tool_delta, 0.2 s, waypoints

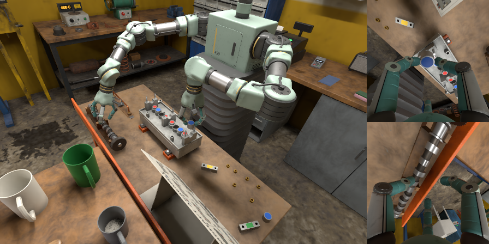R -376 661 778, -26 94 -21, -74 -34 -59, 61, tips 0 -38 146, 32 19 146, -34 20 147. L 59 549 652, 0 100 1, -86 0 -51, 92, tips 0 23 147, 22 -13 146, -97 -56 127. Base. Camera 780, 3 65 76, 100 -5 0

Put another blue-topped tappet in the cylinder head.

R500498510499500499501t500499500i501500500m501500500 L423504498501499462485t500496498i495505498m500500500 B500500500
